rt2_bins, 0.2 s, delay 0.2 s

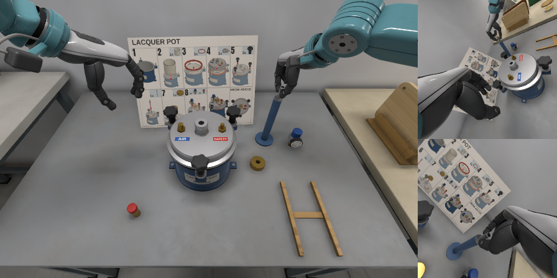R 611 -199 967, 0 0 -100, 99 17 0, 2, tips 16 35 123, 16 60 124, 6 44 73. L 500 177 1033, 0 0 -100, -71 70 0, 42, tips 15 -18 125, 21 -75 125, 4 -75 125. Base. Head 0 50. Camera 177 0 1281, 64 0 -77, 0 -100 0

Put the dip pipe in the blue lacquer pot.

0 128 128 128 128 128 128 224 127 118 130 127 135 130 128 128 130 128 128 128 128 128 128 144 128 128 128 128 128 128 128 128 128 128 128 128 128 128
